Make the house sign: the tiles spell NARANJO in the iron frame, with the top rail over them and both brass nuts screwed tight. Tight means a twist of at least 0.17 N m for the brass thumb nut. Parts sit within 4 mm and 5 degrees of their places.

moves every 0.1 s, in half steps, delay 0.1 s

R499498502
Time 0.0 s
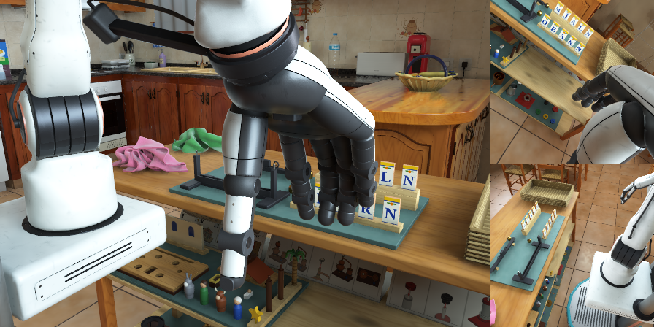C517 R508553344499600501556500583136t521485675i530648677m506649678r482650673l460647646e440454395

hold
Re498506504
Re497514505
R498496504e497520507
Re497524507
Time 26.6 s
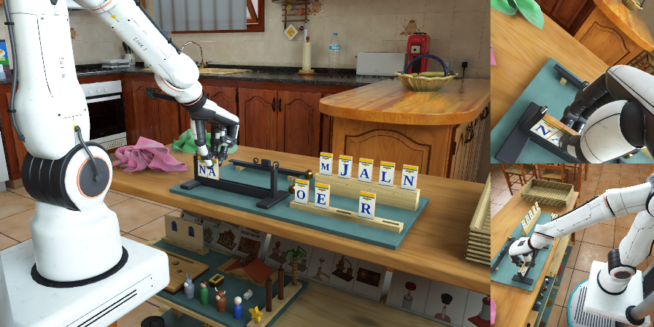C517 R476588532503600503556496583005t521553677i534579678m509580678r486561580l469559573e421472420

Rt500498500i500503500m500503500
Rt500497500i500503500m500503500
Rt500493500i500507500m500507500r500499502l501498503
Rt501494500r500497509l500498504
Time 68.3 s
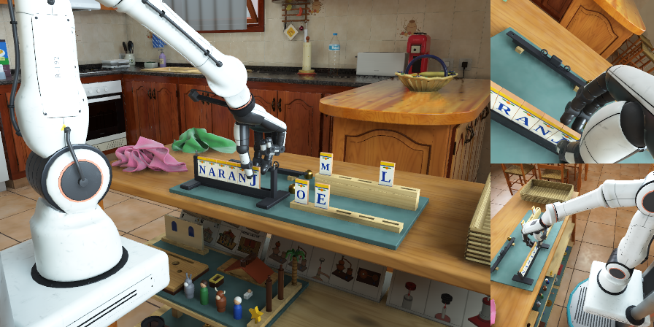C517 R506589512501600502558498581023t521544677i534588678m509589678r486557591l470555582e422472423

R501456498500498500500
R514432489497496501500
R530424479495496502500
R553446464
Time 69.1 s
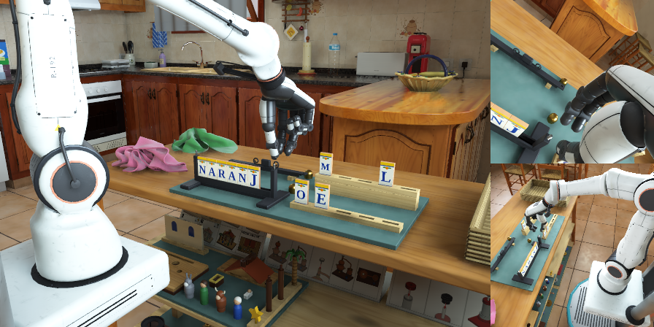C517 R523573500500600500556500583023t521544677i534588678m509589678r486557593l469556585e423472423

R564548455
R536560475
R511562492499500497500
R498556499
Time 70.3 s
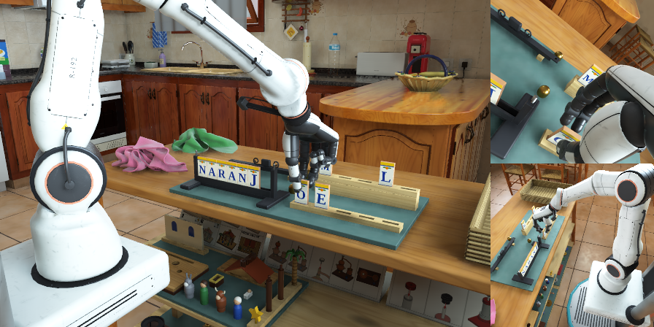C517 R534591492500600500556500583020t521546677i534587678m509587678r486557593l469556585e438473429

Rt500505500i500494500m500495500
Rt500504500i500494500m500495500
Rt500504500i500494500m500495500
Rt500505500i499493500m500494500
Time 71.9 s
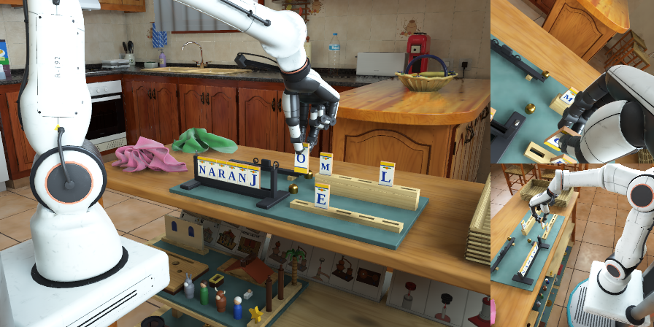C517 R533565493500600501556499583004t521553676i534577679m509578678r486558582l469558575e428472425

R432468543505498512500
R425490550505498512500r500502498l500501498
R434510544506500510500
R448522535506500510500
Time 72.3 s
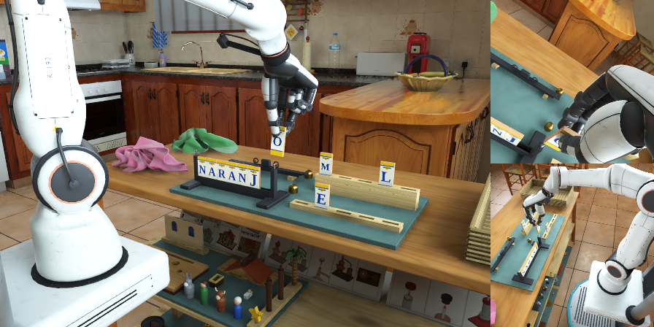C517 R517560504493600505556500583004t521553676i534577679m509578678r486560580l469560572e420472421

R471530519
R490534506
R498522499
R498508499
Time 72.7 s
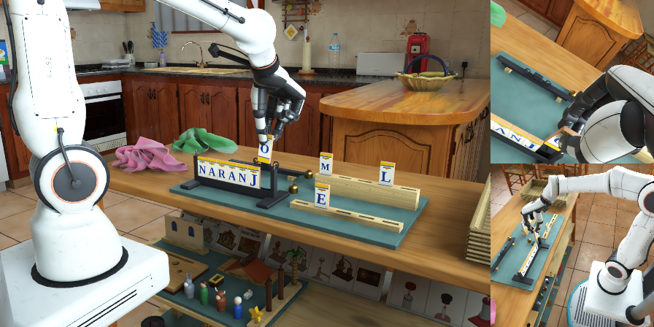C517 R513566507490599506556501583004t521553676i534577679m509578678r486560580l469560572e420472421

hold
hold
R504506497505504498500
R504514495509510495500
R505514494
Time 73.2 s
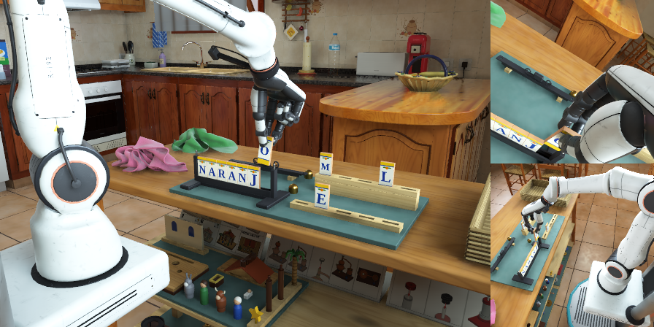C517 R514567507490599508557499582004t521553676i534577679m509578678r486560580l469560572e420472421

R504510495501504498500
R501506498496502494500
R495504502494500490500
R489502504491500487500
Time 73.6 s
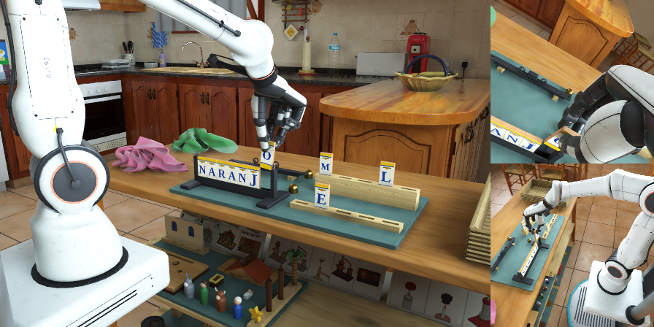C517 R515570506495599509560496580004t521553676i534577679m509578678r486560580l469560572e418472420

R488504505489500486500
R491506505494500490500
R496512503
R500514500
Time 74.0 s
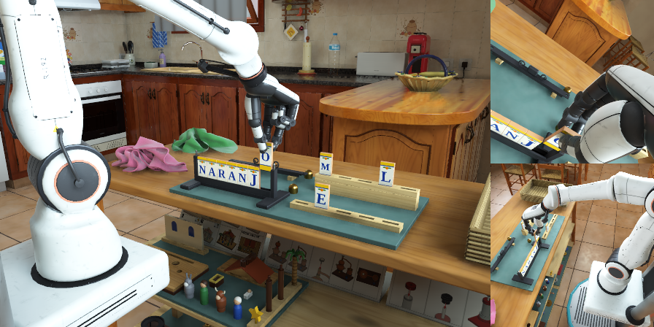C517 R513571507502600504560496580004t521553676i534577679m509578678r486560580l469560572e417472419

R498514499
R498508499
hold
hold
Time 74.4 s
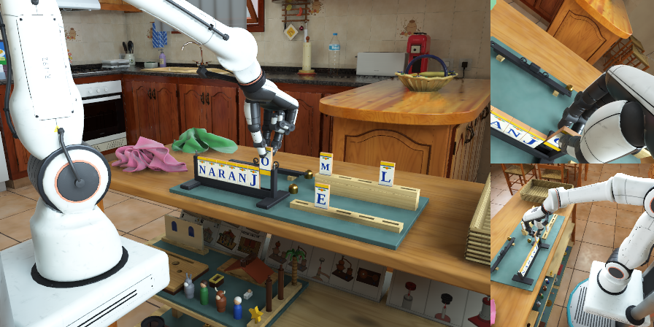C517 R513574507502600504560496580004t521553676i534577679m509578678r486560580l469560572e417472419

hold
R500516500
R500532500
R500542500501500498500
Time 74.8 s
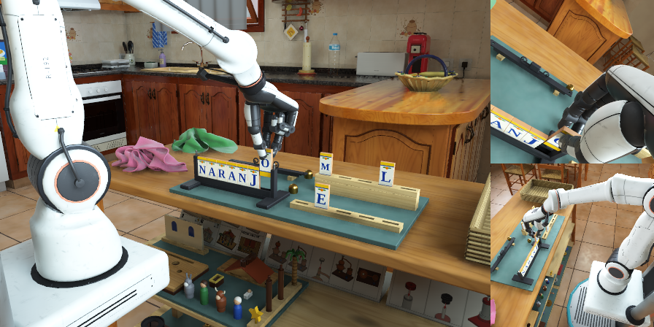C517 R513576507502600504560496580004t521553676i534577679m509578678r486560580l469560572e418472420

R499540497
R499534497
R498528499
R500524500
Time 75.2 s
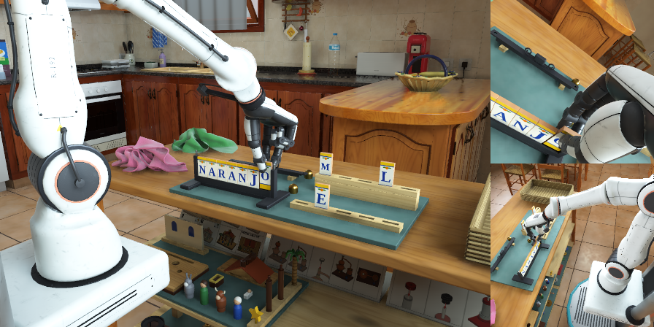C517 R513584507503600504560495580004t521553676i534577679m509578678r486560580l469560572e421472422

R501524498
R501514498
hold
hold
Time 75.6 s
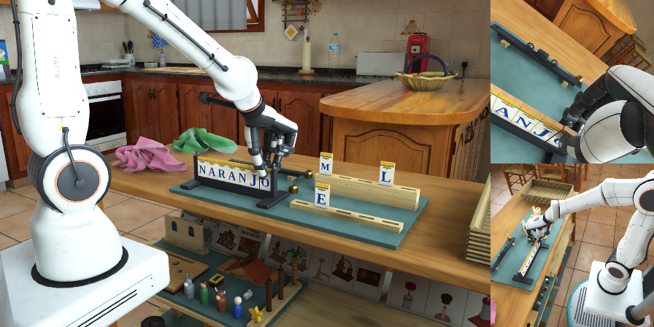C517 R513588507503600504560495580004t521553676i534577679m509578678r486560580l469560572e423472424

hold
Rt501505499i499497499m500497499
R498500499t500499500i500499500m500499500
Ri500501500m500501500
Rt500499500i500502500m500502500
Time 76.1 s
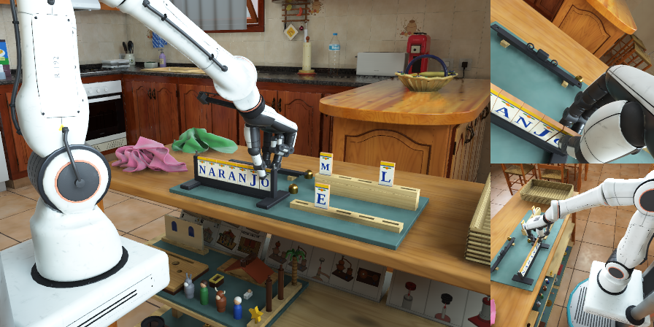C517 R513588507503600504560495580006t521551677i534577679m509579678r486560580l469560572e423472423

Rt500499500i500503500m500503500
Rt500497500i500503500m500503500
Rt500492500i500511500m500508500r500500504l501498504
Rt500491500i500512500m500509500r500498505l500498504
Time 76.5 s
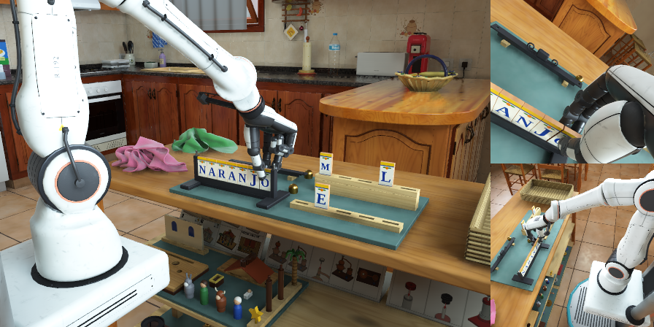C517 R513589507503600504560495580012t521549677i534581679m509583678r486560580l469560572e423472423

Rt500494500i500508500r500496506l501497508
Rr500498508l500499505
Ri500500499l500500504
Rr500501505l500500502
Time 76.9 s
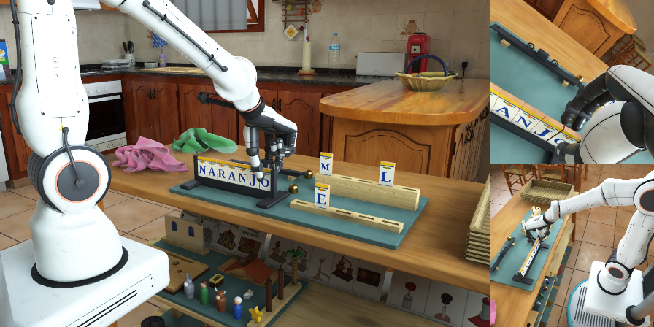C517 R513589507503600504560495580028t521542677i534591679m509591678r486557589l469556580e423472423

Rr500500503l501500502
R501500498l501500502
R501486498r500500501l501500502
R500464500l500499502
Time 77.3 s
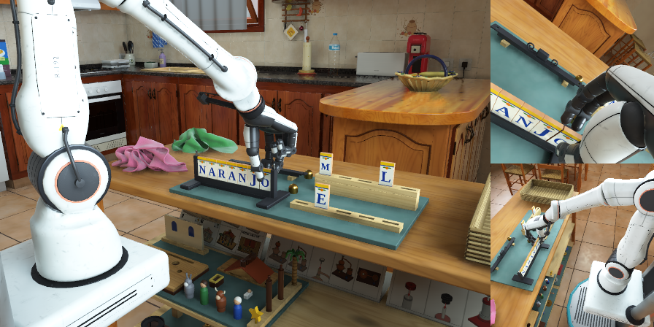C517 R513589507503600504560495580028t521541677i534591678m509591678r486557593l470557583e423472423

R500442513l500499501
R500434540
R503450571497498501500
R505484594496496503500
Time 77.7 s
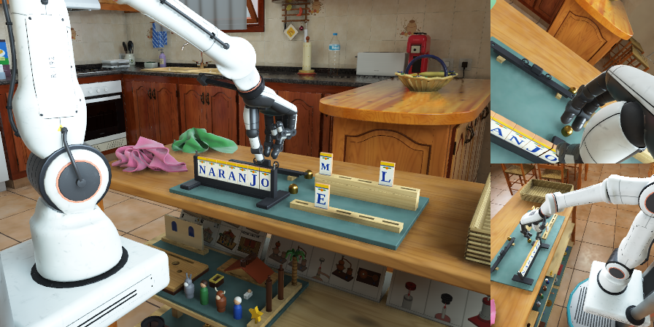C517 R513576516503600504560495580028t521541677i534591678m509591678r486557593l469556584e422472423

R507506610498496504500
R506512612499498502500
R505510609500498500500
R504510611502496501500
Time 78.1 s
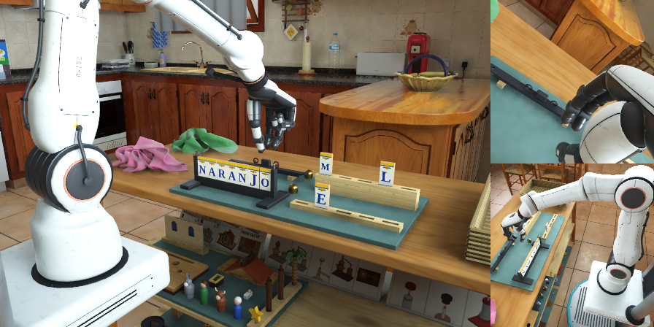C517 R515577536501600500558499581029t521541677i534591678m509591678r486557593l469556584e432473433

R503518608502496501500
R504532606502498501500
R503550581502498501500
R500566540
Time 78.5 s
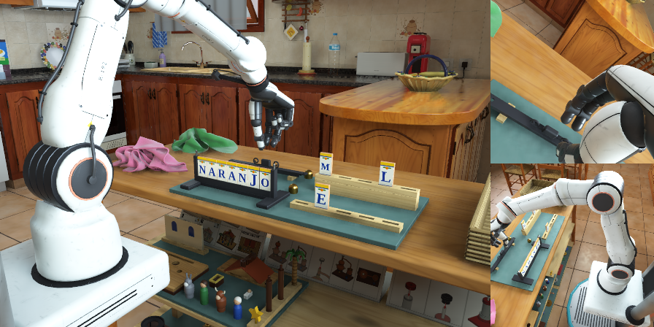C517 R516585561499600498556502583029t521541677i534591678m509591678r486557593l469556584e445481454

R500568509
R499558497
R501536498
R499516497
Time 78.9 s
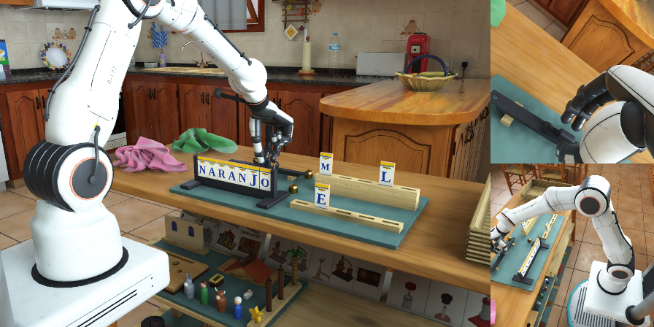C517 R516597563499600499556501583029t521541677i534591678m509591678r486557593l469556584e447483458

hold
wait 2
R501498498
Rt500503500i500498500m499496499
Rt500505500i500496500m499494499
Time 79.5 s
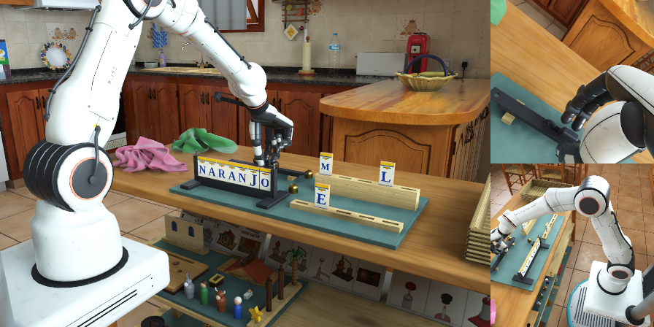C517 R516598563500600500556500583029t521541677i534591678m509591678r486557593l469556584e448484458

Rt500505500i500496500m500494500
Rt500505500i500496500m500496500
Rt500504500i500496500m500495500
Rt500504500i500496500m500495500
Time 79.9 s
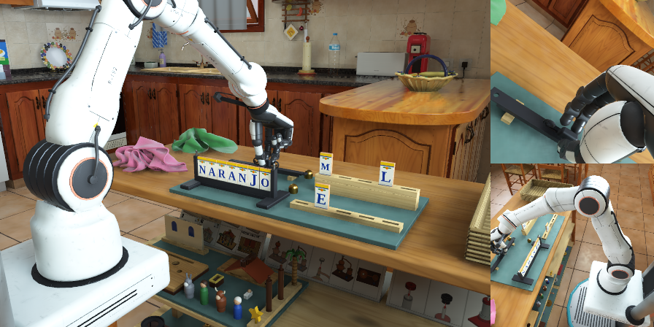C517 R516598563500600500556500583017t521547677i534586678m509584678r486557593l469556584e448484458

Rt500504500i500495500m500495500
Rt501500500i500495500m501500500
Rt500499500i499495500m500501500
Rt500504499i499499500m500497499
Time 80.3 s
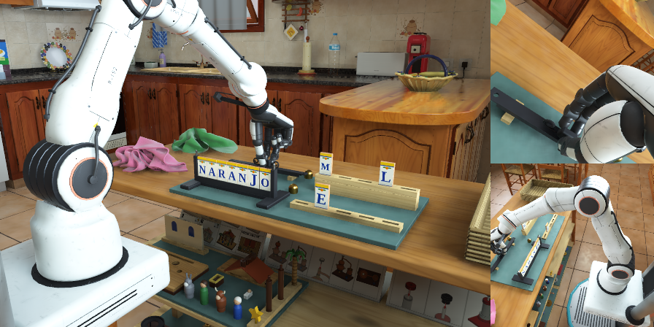C517 R516598563500600500556500583010t521549677i534581678m509581678r486557593l469556584e448484458

Rt501513496i499496498m499493497r500500498l501500498
Rt502520494i498492497m499490496r500500496l501501496
R499494497t502521493i498491496m499490495r500500496
R499478497r500500496l501501496
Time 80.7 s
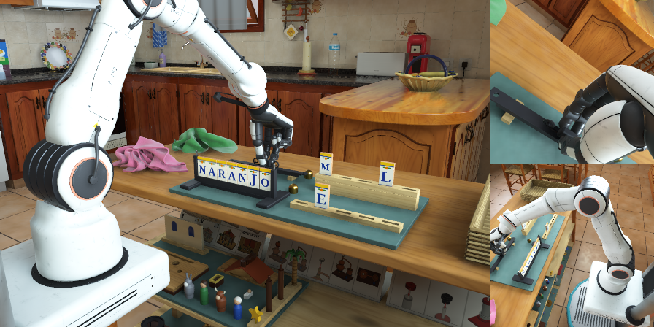C517 R516598563500600500556500583007t521552676i533580678m509580678r486557590l470556581e448484458

R499458497r500500496l501501497
R495436491t502519494r500501496l500501497
R489426481r499501496l500501497
R482418469
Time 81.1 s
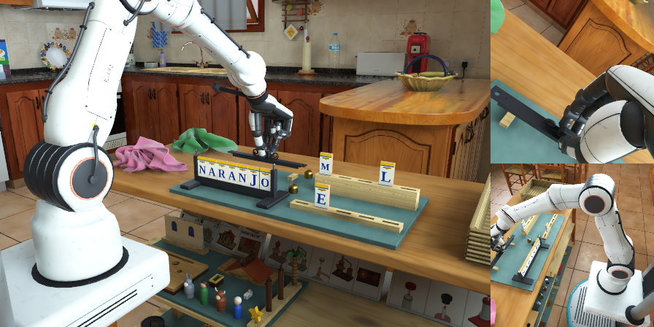C517 R515588561500600500556500583007t521552676i533580678m509580678r486557585l470558577e446481455

R473416456r500501496l500501497
R464428438
R456450425r500501497l500501497
R452474416r499502498
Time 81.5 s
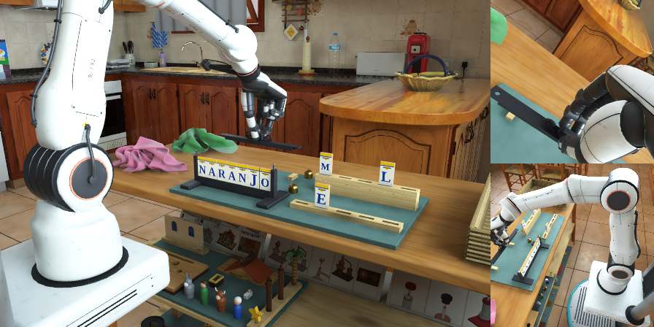C517 R509573551501600501556499583007t521552676i533580678m509580678r486558581l469559574e437475443

R449488413
R449496413
R450500416
R457504428
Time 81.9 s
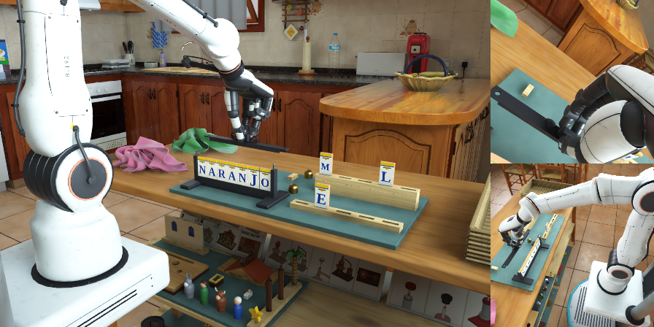C517 R498571533501600502556498583007t521552676i533580678m509580678r486560580l469560572e425472426

R467508444
R481518466
R491524482
R497518492
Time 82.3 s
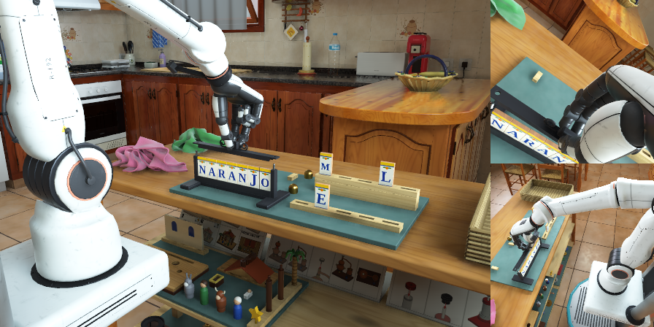C517 R491573523500600501556499583007t521552676i533580678m509580678r486560580l469560572e417472416

hold
hold
hold
R500498500498498499500
R498500499498496499500
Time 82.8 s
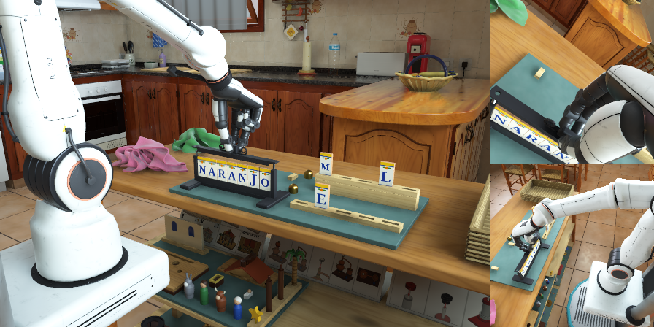C517 R491575522500600500556500583007t521552676i533580678m509580678r486560580l469560572e417472416

R499504497498496499500
R501506498
R500506500
R500504500
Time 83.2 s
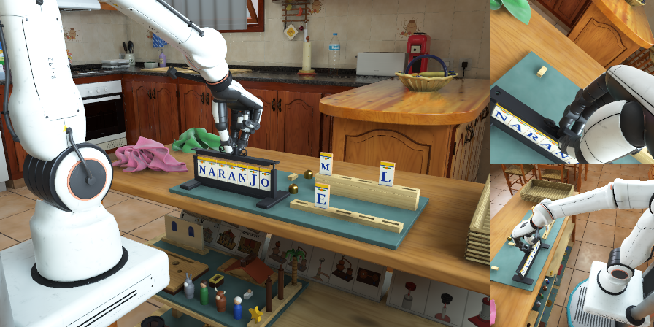C517 R491577522500600499554501584007t521552676i533580678m509580678r486560580l469560572e418472417

R499502497
hold
hold
hold
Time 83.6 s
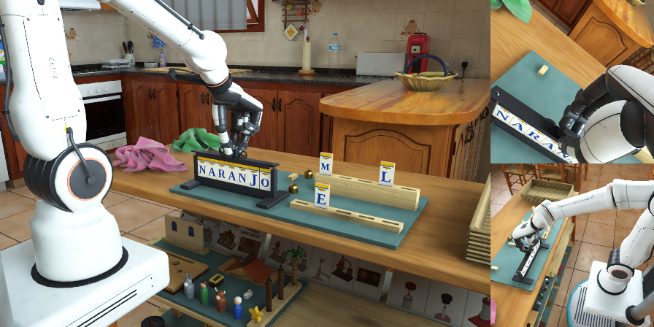C517 R491578522500600499554501584007t521552676i533580678m509580678r486560580l469560572e418472417

R500502500
R500508500503500499500
R500512500
R501510498501502498500t501519493m499489495r500502499
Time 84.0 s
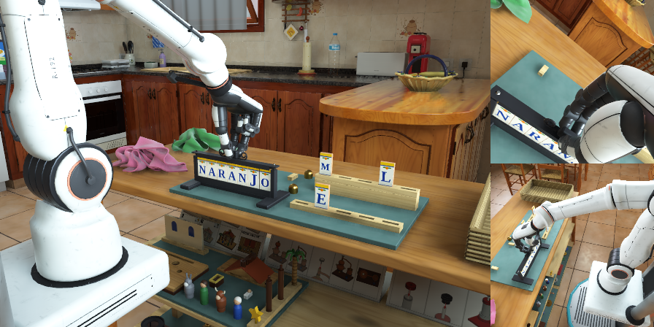C517 R491579522501600500554500584007t521552676i533580678m509580678r486560580l469560572e418472418

hold
hold
hold
R498500499t500510497i499496499m500495498
Rt500500501i500500501m500499500
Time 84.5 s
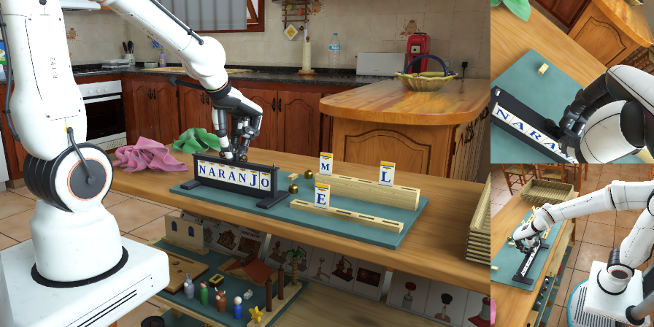C517 R491581522501600500555499584007t521552676i533580678m508580678r486561579l469560572e418472418

Rt500499500i500501500m500501500
Rt500499499i500502499m500502499
Rt500499499i500502499m500502499
R501500498t500498500i500503500m500503500
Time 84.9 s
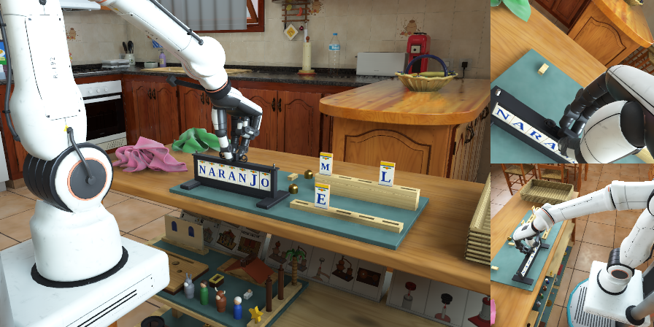C517 R491581522501600500555499584011t521550676i533582677m509582678r486561579l469560572e418472418

Rt500492500i500508500m500509500r500498505l501498505
Rt501488500i500512500m500513500l500498504
Rm500510500r500497509l501497508
Rr500499506l500499505
